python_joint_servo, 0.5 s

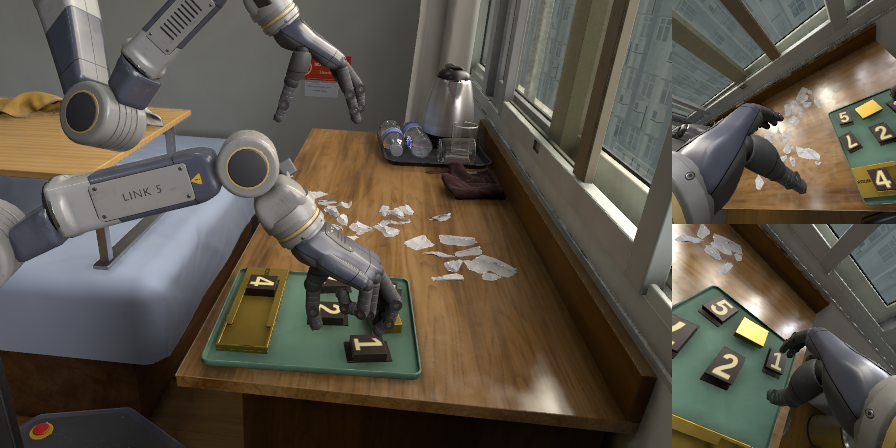R joints 37 8 -36 97 -4 -66 11, 503 -248 50, 2 -4 -100, 98 -19 3, 62, tips 15 8 124, 24 85 126, 6 85 125, -10 40 66, -21 39 59. L joints -58 44 33 100 -38 -98 6, 494 2 252, 0 0 -100, -100 0 0, 96, tips 15 12 123, 21 -106 124, 4 -106 125, -13 -107 122, -28 -104 102. Torso joints 593. Camera 378 -798 439, 17 89 -41, 99 -17 5
right.servo_j([0.639, 0.148, -0.626, 1.692, -0.067, -1.154, 0.194])
right.gripper.move(0.062)
right.move_thumb(0.015, 0.008, 0.124)
right.move_index(0.024, 0.085, 0.126)
right.move_middle(0.006, 0.085, 0.125)
right.move_ring(-0.010, 0.040, 0.066)
right.move_little(-0.021, 0.039, 0.059)
left.servo_j([-1.006, 0.775, 0.580, 1.746, -0.659, -1.706, 0.106])
left.gripper.move(0.096)
left.move_thumb(0.015, 0.012, 0.123)
left.move_index(0.021, -0.106, 0.124)
left.move_middle(0.004, -0.106, 0.125)
left.move_ring(-0.013, -0.107, 0.122)
left.move_little(-0.028, -0.104, 0.102)
torso.move(0.593)

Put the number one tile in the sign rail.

right.servo_j([0.646, 0.240, -0.614, 1.592, 0.081, -1.125, 0.075])
right.move_index(0.024, 0.086, 0.126)
